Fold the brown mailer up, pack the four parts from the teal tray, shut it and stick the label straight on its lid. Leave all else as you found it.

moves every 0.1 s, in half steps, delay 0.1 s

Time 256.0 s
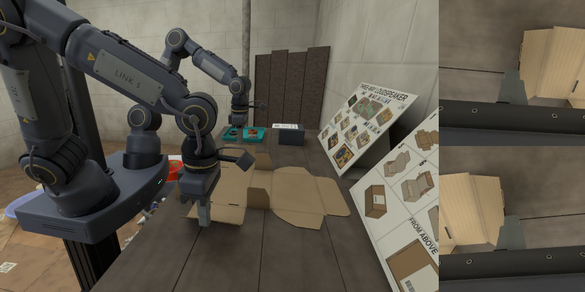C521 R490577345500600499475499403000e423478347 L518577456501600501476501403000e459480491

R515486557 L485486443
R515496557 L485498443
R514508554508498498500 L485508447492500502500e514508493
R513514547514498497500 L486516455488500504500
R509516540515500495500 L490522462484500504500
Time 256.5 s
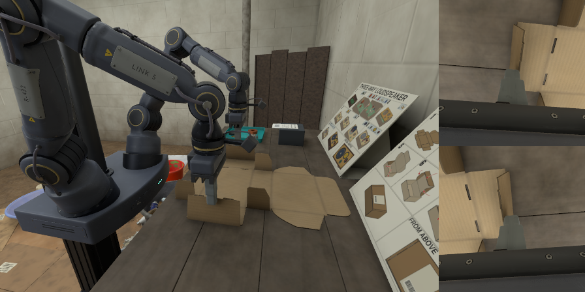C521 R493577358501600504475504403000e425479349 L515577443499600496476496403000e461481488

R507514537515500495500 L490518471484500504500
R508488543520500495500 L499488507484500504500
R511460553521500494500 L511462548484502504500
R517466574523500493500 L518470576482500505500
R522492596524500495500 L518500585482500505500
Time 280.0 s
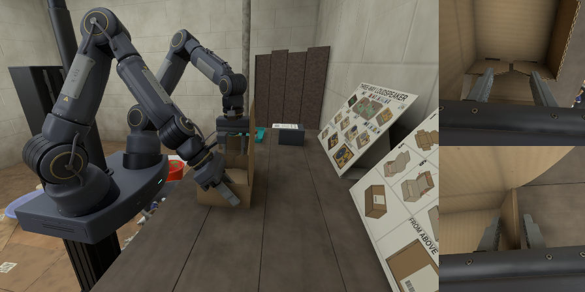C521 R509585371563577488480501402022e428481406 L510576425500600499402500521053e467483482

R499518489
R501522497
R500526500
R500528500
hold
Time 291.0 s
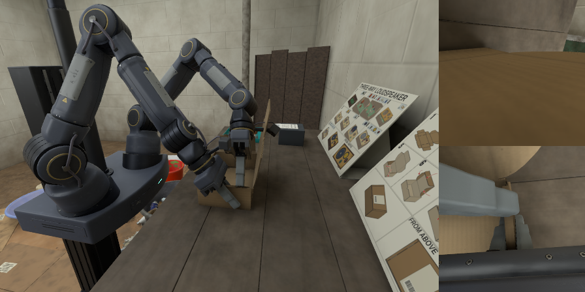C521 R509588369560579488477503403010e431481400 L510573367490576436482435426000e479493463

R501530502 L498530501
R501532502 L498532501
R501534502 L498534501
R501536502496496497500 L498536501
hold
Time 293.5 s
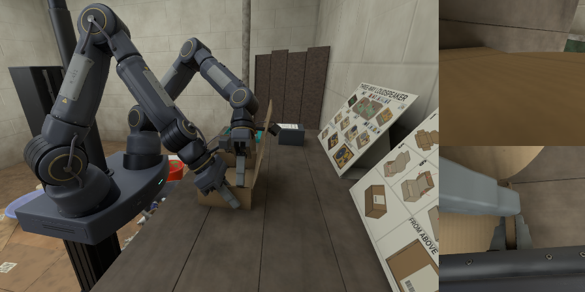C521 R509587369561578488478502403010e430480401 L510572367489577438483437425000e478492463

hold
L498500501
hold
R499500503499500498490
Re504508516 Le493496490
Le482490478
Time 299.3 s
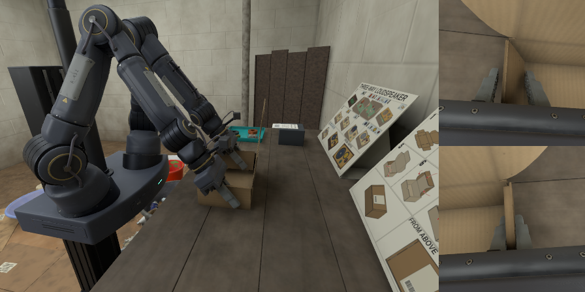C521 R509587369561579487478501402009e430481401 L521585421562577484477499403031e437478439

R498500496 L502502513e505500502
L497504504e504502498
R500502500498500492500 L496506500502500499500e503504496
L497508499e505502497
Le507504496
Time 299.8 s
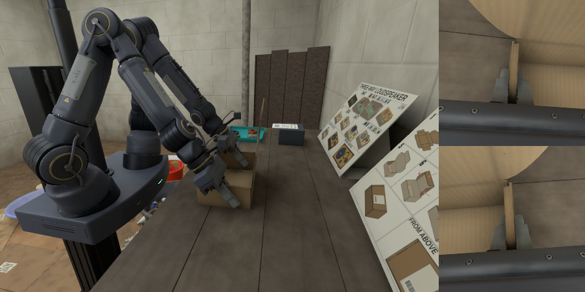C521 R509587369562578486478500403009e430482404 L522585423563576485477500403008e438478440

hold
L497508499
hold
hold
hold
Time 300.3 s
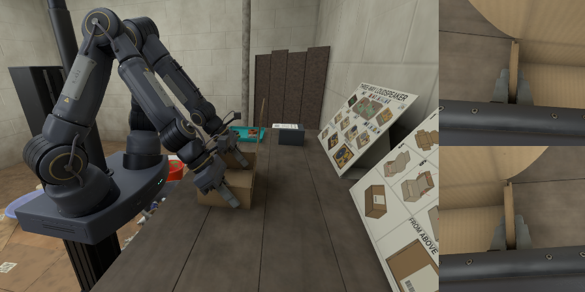C521 R509587369561578486478500403009e430482404 L522585423563576486477500403008e438478440

R513498498498502492508 L508504498498500501508
R523494497 L523502497498502501500
R534494496 L534502496
R537496497497504495500e522516516 L538502496500502500500
R529496496e519512506 L534502496500502500500
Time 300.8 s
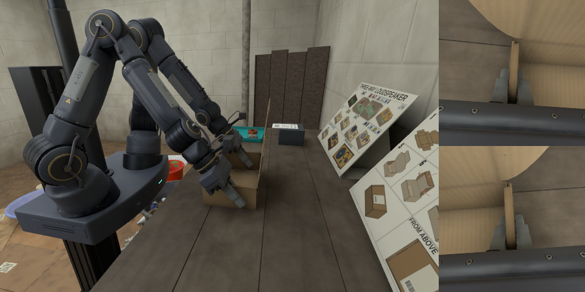C521 R514587369563576485476500403010e433483402 L528585422562577485476500403009e444479441

R525496496e516510505 L527504495500502500500
R514496497e509510513 L514510497
R506496499e505510522 L506514499
Re500510527 L500514500
hold
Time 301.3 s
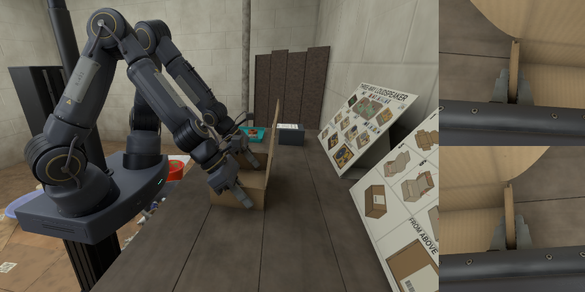C521 R517587368562576484475500403010e435483400 L531586421563576484475500403009e447479442

R503496501
hold
R503496501500500496511
R503494501
R502490499
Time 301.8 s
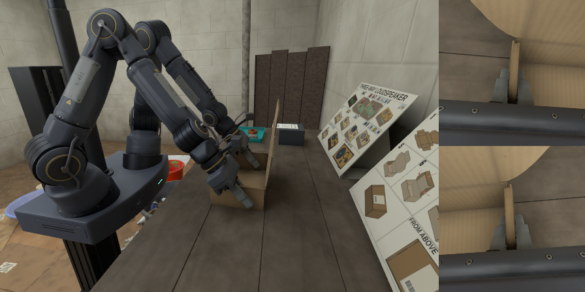C521 R517587368563576484475500403010e435483400 L531586421563576484475500403009e447480442

R502486499499500498500
R498488501
R493492504503500505500
R491480505502500508500
R495464498501500506500
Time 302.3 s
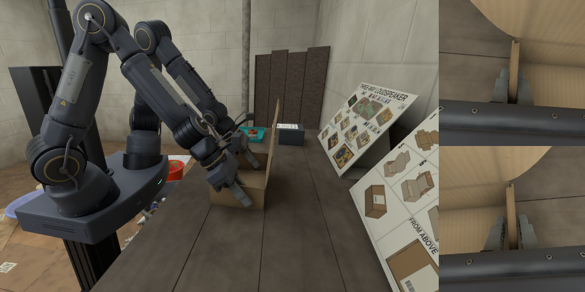C521 R517584368560578485475500403021e432477381 L531586421563576484475500403009e447480442

R491466500501500506500
R488474504502500508500
R488476504503500510500
R488476504504500512500
R489466510511500517500
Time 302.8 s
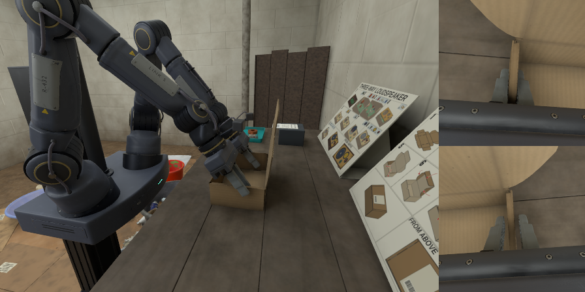C521 R514577369555582486475500403021e427475365 L531586421563576484475500403009e447480442

R490452521519498524500
R501454533527496527500
R515464546535496525500
R515482535526498516500
R506492517513498507500
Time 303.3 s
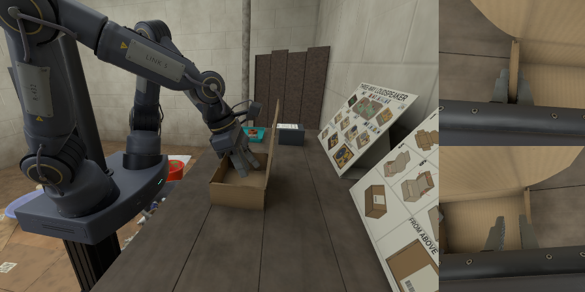C521 R515567376536593507475516404021e426478352 L531586421563576484475500403009e447480442

hold
hold
hold
hold
R518498540521496505480
R535498579542492512500
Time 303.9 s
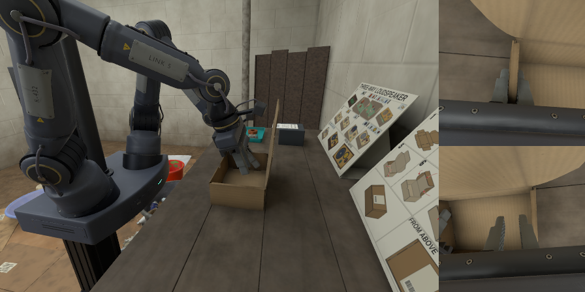C521 R515566378535593509476519405021e427478352 L531586421562576484475500403009e447480442

R546500595550490515500
R542498597547490512500
R540500601540492509500
R540504605535492507500
R539508604529494503500
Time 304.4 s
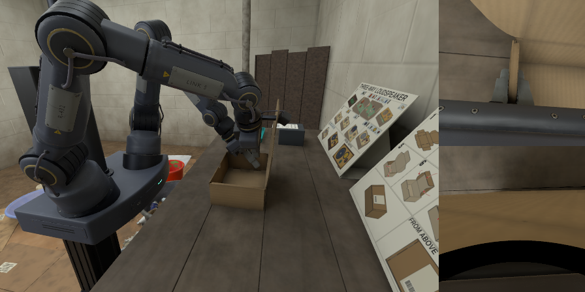C521 R528567406521584551479554419000e447492349 L531586421562576484475500403009e447480442

R534510597525494501500
R523516571516496501500
R515524546
R506524521502500499500
R501518506
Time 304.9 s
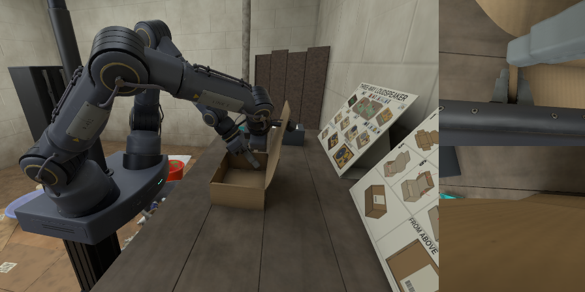C521 R533571422519577561481564425000e456499353 L531586421562577484475500403009e447480442

R500512500
hold
hold
R499512498 L498516501
R499518498 L498520501
R500522500 L498524501
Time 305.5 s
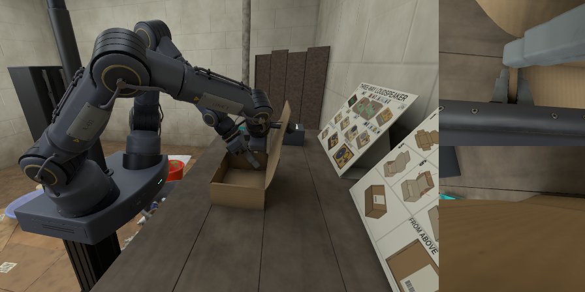C521 R533572422520576562481565426000e457500353 L532586421562577484475500403009e448480442

R500524500 L498526501500500500508
R500524500 L498526501
R500526500 L498528501
R500528500 L500530500
R500530500 L501530502
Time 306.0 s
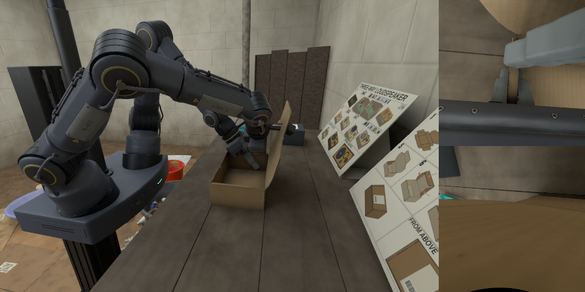C521 R533573422520576562482565426000e457501352 L531587421561578484475500403010e450480442

R500532500 L501530502
L501532502
R500532500
hold
hold
R500506496498498505526 L502514499498500492540
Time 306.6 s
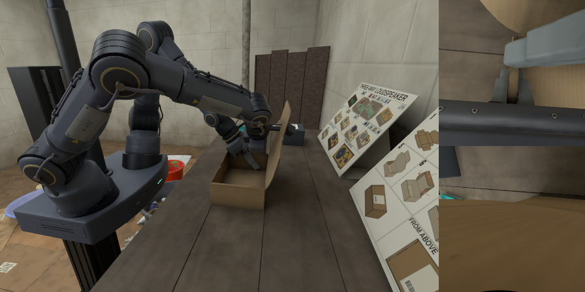C521 R533573422521575562482566427000e457501352 L531588421560579484475500403009e450480443

R495480487496500504500 L504498498498500492540
R481468449484502504500 L504490498498500492540
R463462409474500502500 L502478499498500492540
R452462388470492493500 L484456504501500502540
R448460380469484487500 L472436507502500513540
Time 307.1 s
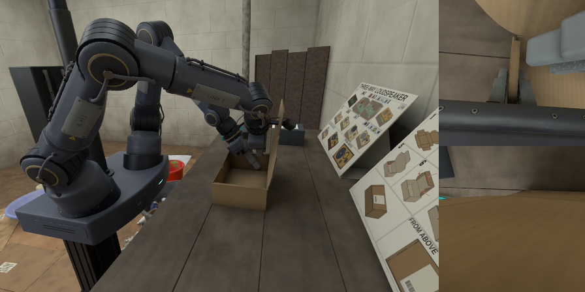C521 R529567409519583553481556419026e447492349 L532585421560578485475500403028e446478445

R451462381469478482500 L468430512505500518532e471466575
R457464385467474483500 L471438517505500518500e478476572
R458464387466468481500 L478454527505500513500e485484559
R462466394465460480500 L483474538504502512500e491490549
R466466401465456480500 L487488549502502508500
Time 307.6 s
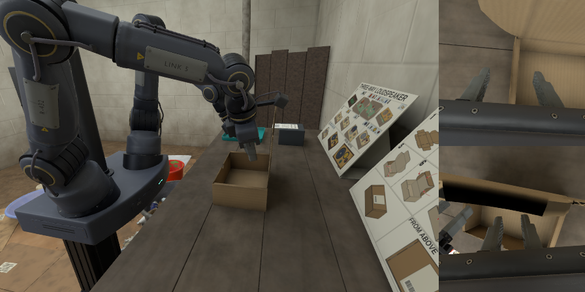C521 R519558382524591535506534406026e431484344 L525570425550586487475500403067e440472460

R468468406466456481500 L490496559501500506500
R473472424470462484500 L490500568501500506500
R477480437476470488500 L491502581503500505500
R485486461485480492500 L491502594504500507500
R491490473490486494500 L490506608502500508500
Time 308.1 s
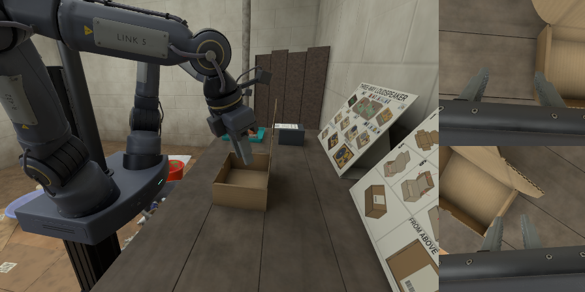C521 R511550358530594518544503410026e417480340 L522569444543589489474500403067e438471477

L489508620503502510500
R496498497 L488508627503502510500
L488508627504500512500
L490508626504500512500
L490508626505500511500
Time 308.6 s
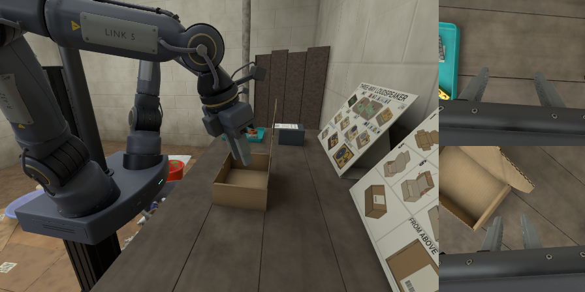C521 R511549356531594516548499412026e415479340 L520571472535593490473499404067e435472491

L491508628505502509500
L489508624503502510500
L488508627504502512500
R500500500 L490508626505502511500
R502500499500498500500 L491508619505500509500
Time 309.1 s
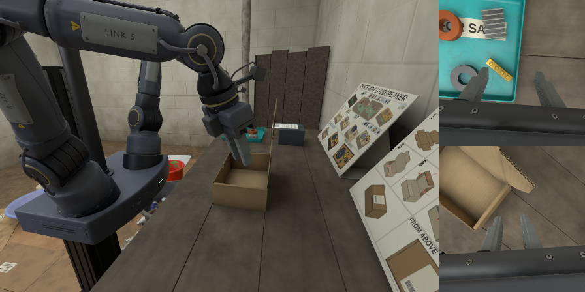C521 R511549356531594516548499412026e416479340 L517573506526596492472499404067e438474495

R510498497505486502500 L491508594504500507500e549512495
R521496492509470504500 L493508562503500505500
R534496487514454506500 L497508529
R542494485517444507500e583560460 L498510510
R544492485520440508500e598576464 L500510500
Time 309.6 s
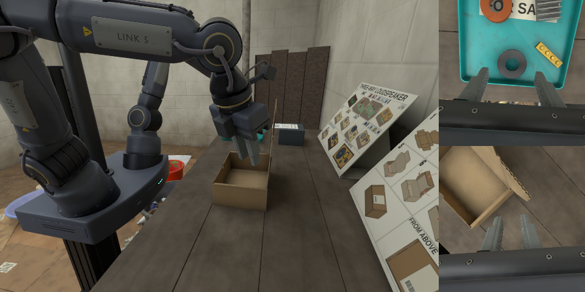C521 R515549354524593527564506423026e423484336 L515576527520598494472499404067e448476494

R543492483519442506500 L501510497
R538494486516448505500 L499508498
R529494490513458504500 L500506500
R524494490512464505500 L498504501
R516496492508474503500
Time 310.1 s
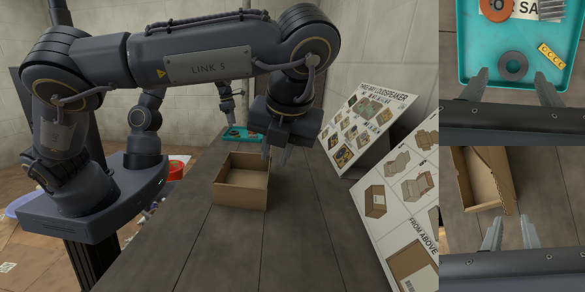C521 R526547350500588547591520464026e448504332 L516578527520598494472500404067e450477494

hold
R497496499500498500500 L497498499
hold
hold
hold
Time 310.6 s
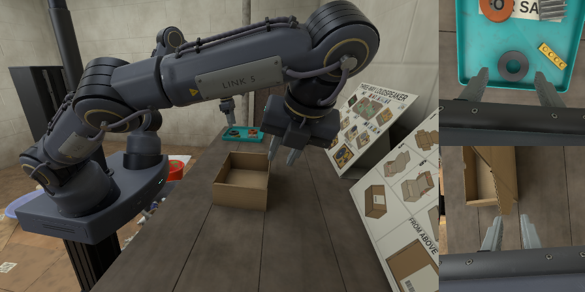C521 R528547349492586550594522476026e457512336 L516579527520598494472500404067e450477494

hold
hold
R496500500 L496498500
hold
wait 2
L504524496500502500500
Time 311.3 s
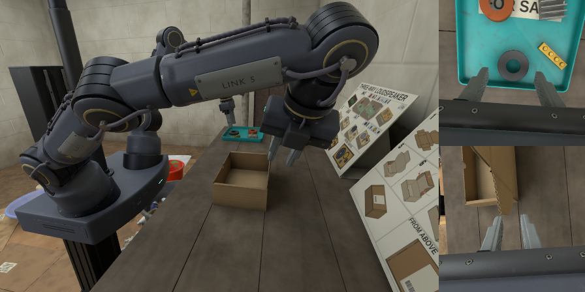C521 R528547349492586550594522476026e457511336 L516579528520598494472500404067e450477494

L510548493
L510552493
L504534496
L501516497
hold
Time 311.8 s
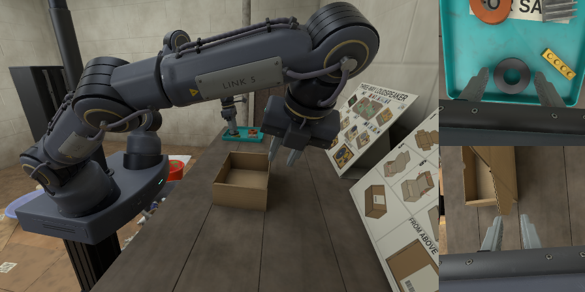C521 R528547349492586550594522476026e457511336 L518588526520598494471500404067e457480494

hold
hold
L498500501500500500478
hold
L497500499
L497500499
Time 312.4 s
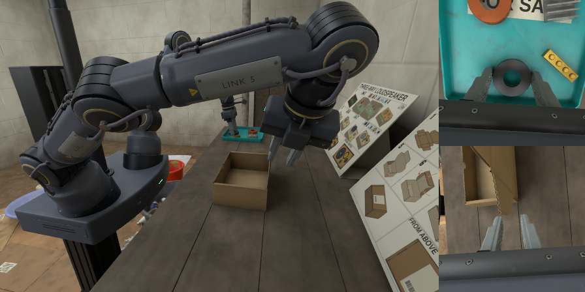C521 R528547349492586550594522476026e457511336 L518589526520598494471500404055e458481494

hold
L497494499
L497470499
L497444495
R496498500 L498432470
L500438437
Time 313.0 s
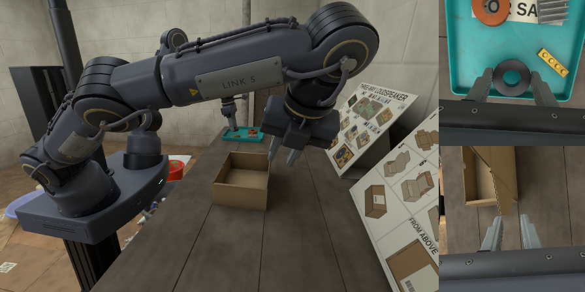C521 R528547349492586550594522476026e457511336 L518581525520598494471500404055e454479494

L500454403
L499476384500498500500
L501484374e475488477
L501486369
L499486369
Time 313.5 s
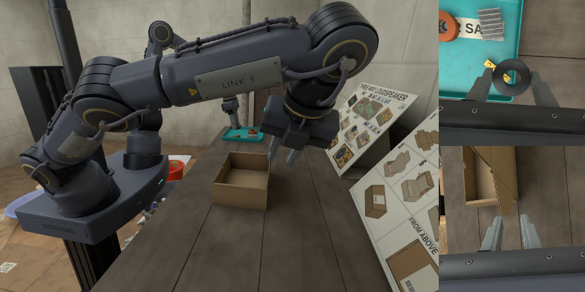C521 R528547349492586550594522476026e457511336 L519573498520598495472500404055e442473490

L499486373
L500486372
L499486375
L499488373e510498436
L499492370498498501500
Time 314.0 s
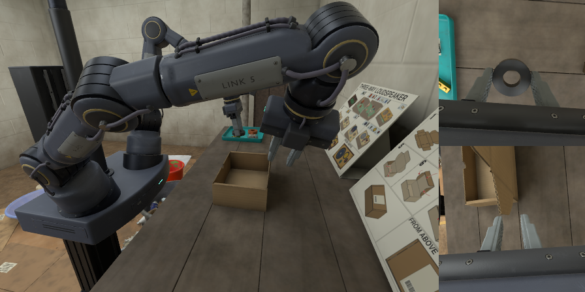C521 R528547349492586550594522476026e457511336 L519570460520598495472500404055e441472477

L499494373
L499496373
L499498375499500498500
L499500373
L499500373
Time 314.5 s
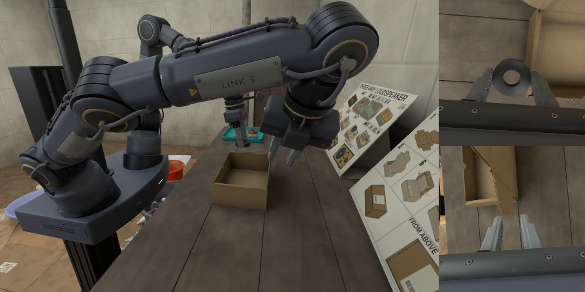C521 R528547349492586550594522476026e457511336 L520569429520598495473500404055e444473461

L499500375
L499500375e508532413
L499500373499498498500
L500500372
L499498384
